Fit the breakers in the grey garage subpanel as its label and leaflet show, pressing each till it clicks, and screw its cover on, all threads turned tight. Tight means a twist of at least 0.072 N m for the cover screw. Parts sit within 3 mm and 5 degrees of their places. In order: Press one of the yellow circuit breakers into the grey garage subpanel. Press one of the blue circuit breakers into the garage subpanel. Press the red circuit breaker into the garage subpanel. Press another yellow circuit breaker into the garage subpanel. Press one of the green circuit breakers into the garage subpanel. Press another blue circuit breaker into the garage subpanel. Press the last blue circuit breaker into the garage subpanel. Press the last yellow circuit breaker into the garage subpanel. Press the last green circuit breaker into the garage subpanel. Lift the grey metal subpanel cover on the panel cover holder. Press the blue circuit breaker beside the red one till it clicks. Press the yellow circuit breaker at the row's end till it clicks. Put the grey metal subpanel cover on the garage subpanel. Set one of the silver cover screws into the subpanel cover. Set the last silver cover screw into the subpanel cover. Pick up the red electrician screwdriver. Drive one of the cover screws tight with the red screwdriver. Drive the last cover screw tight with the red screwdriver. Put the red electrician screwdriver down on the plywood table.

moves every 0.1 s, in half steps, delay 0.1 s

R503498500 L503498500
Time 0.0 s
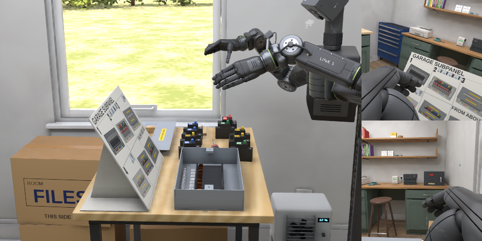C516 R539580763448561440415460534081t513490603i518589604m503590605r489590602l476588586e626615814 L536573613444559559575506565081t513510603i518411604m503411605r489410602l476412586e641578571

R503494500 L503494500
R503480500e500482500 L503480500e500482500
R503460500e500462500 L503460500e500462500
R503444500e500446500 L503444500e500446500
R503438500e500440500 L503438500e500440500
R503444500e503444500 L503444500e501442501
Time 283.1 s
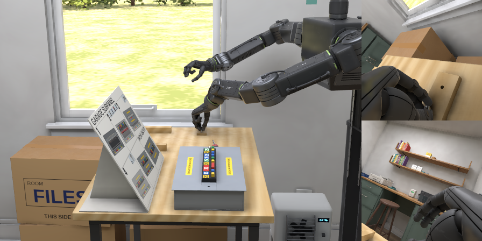C516 R512608798446567449426433490024t512521604i520557605m505557605r492534555l482533550e618562826 L522649739500600500583500444001t512467605i520451606m505455605r492466553l482466547e576592659

L503458494
L504450490e485474484
L503446484
L503446479
L502460483t502495498r500500499
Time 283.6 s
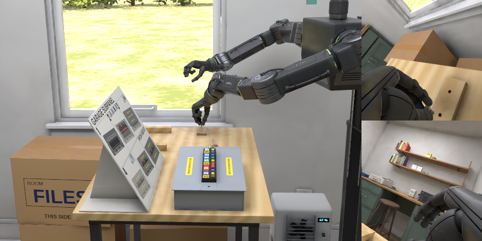C516 R512608798446567449426433490024t512521604i520557605m505557605r492534555l482533550e618562826 L522641738500600500583501444001t512467605i520451606m505455605r492466553l482466547e574588655

hold
L503488494
hold
hold
hold
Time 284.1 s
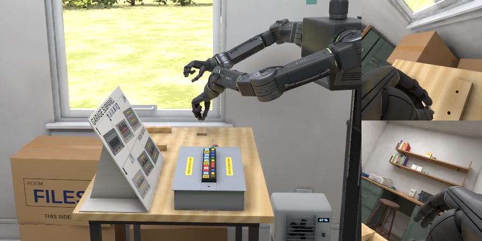C516 R512608798446567449426433490024t512521604i520557605m505557605r492534555l482533550e618562826 L522637736500600500583500444001t512466604i520451606m505455605r492466552l482466547e573587653

L503482470500498500500
L503464440500494500500
L501444406500492500500
L501434382500490500500
L502436367500488500500e500472381
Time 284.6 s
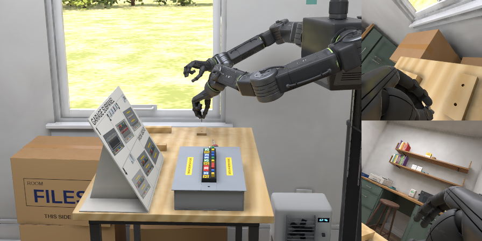C516 R512608798446567449426433490024t512521604i520557605m505557605r492534555l482533550e618562826 L522632727500600500585501447001t512466604i520451606m505455605r492466552l482466547e572585642

R504496498 L502446358500488500500
L501462353499486499500
L501476347499486499500
L501490344499486499500
L502496343499486499500e550490386
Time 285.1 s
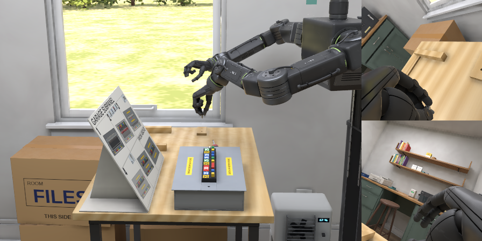C516 R512608798446567449426433490024t512521604i520557605m505557605r492534555l482533550e619563826 L522623703499600500589501454001t512466604i520451606m505455605r492466552l482466547e574582622

L502498343499486499500e557488390
L502498343499486499500e561486396
L501500344500486500500e567486402
L501500344500486500500e569482409
L501500344500486500500e571480416
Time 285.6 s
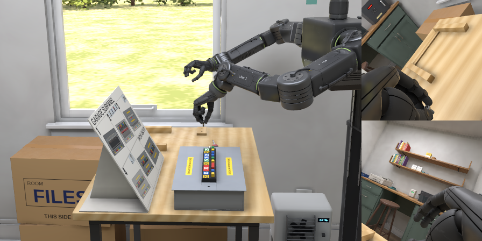C516 R512608798446567449426433490024t512521604i520557605m505557605r492534555l482533550e618562826 L521623669499600500593501463001t512466604i520451606m505455605r492466552l482466547e588580596

L501498344499486499500e571478424
L501498344500486500500e572478433
L501498344500486500500
L501498344500484500500
L501498344500484500500
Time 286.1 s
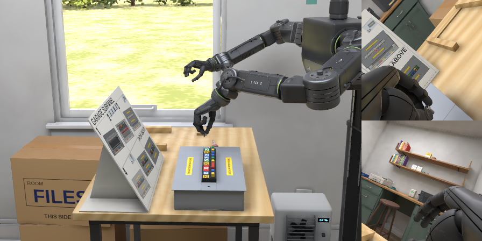C516 R512608798446567449426433490024t512521604i520557605m505557605r492534555l482533550e618562826 L521623639499600500596501472001t512466604i520451606m505455605r492466552l482466547e603575583

L501500344499484499500
L502500346499486499500
L502498346500486500500
L502498346500486500500
L501498344499486501500
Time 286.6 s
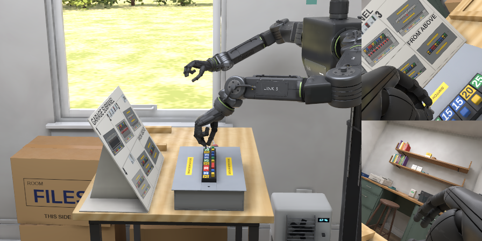C516 R512608798446567449426433490024t512521604i520557605m505557605r492534555l482533550e618562826 L521623612500600500598500481001t512466604i520451606m505455605r492466552l482466547e612573577

L501498347499486501500e525488487
L501500353499486501500e517488491
L500500363500486500500
L501512382500488500500
L501522404
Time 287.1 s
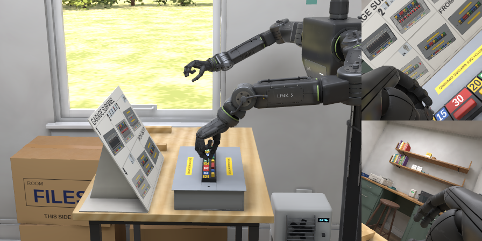C516 R512608798446567449426433490024t512521604i520557605m505557605r492534555l482533550e618562826 L520623583500600500599500490001t512466604i520451606m505455605r492466552l482466547e617571574

L501538431
L502546453
L503538473497498500500
hold
hold
